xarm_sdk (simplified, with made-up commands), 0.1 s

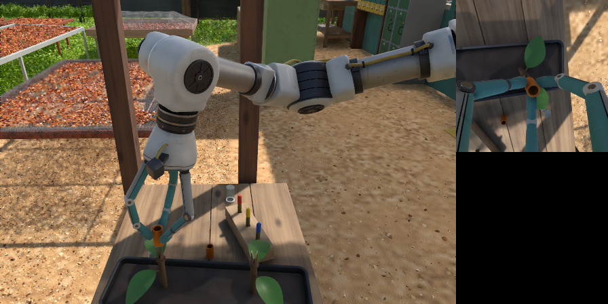R 685 -84 983, 22 4 -98, 73 -67 14, 14, tips 0 -14 199, 11 6 199, -12 6 199. Base. Camera 595 392 1390, -6 -88 -47, -100 7 0
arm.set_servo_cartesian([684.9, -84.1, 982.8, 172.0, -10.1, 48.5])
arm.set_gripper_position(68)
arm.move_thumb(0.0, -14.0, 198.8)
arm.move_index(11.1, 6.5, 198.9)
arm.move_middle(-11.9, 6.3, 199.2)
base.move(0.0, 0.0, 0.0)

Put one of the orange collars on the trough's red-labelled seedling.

arm.set_servo_cartesian([685.5, -83.4, 974.8, 172.0, -10.1, 48.5])
arm.set_gripper_position(0)
arm.move_thumb(0.0, -5.7, 196.1)
arm.move_index(0.4, 0.2, 194.5)
arm.move_middle(-0.6, -1.3, 195.1)
base.move(0.0, 0.1, 0.0)
